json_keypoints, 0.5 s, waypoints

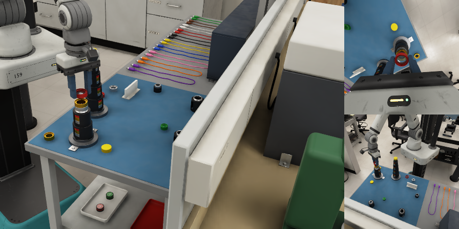R 535 -33 171, 1 0 -100, -7 -100 0, 37. Base. Camera 1400 -607 732, -56 64 -52, 72 69 6
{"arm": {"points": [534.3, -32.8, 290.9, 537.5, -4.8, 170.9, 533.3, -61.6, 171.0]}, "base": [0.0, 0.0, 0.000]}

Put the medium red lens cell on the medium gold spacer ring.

{"arm": {"points": [535.2, -32.9, 280.9, 537.4, -10.1, 160.9, 533.4, -56.3, 161.0]}, "base": [-0.2, 0.0, 0.000]}
